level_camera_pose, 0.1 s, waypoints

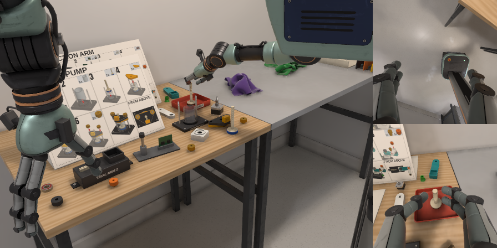R 6 465 1335, -43 62 65, 83 0 55, 25, tips 0 -22 145, 12 21 147, -12 21 146. L -205 320 421, 0 100 0, 45 0 89, 126, tips 0 75 145, 12 -74 147, -12 -74 147. Base. Camera 586, -2 45 90, 100 5 0
R502616584457562565583500555025t500500500i500500500m500500500 L449580355500600500545500589126t500500500i500500500m500500500 B500500500

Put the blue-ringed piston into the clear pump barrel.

R503613581457562565583500555025
